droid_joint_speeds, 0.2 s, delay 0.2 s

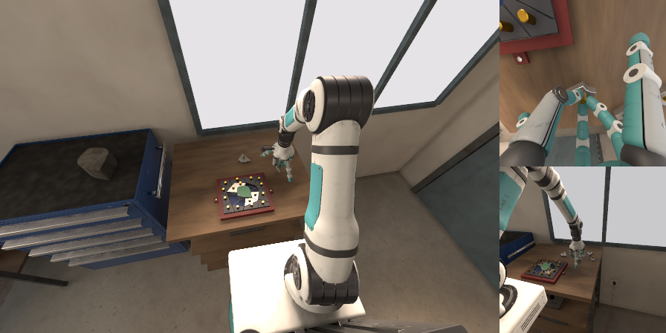R joints 8 34 106 0 40 52, 579 -70 65, 0 0 -100, 51 -86 0, 7, tips 0 -11 147, 100 -32 140, 7 9 147, -6 9 147, -100 -33 140. Torso joints 725. Base. Camera 18 174 804, 61 -10 -79, -16 -99 0

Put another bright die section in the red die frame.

[-0.26, -0.24, 0.27, 0.00, -0.04, -1.08, 1.00, 0.000, 0.000, 0.000, 0.000, 0.000, 0.000, 0.000, 0.000, 0.000, 0.000, 0.000, 0.000, 0.000, 0.000, 0.000, 0.000, 0.000, 0.000, 0.00]
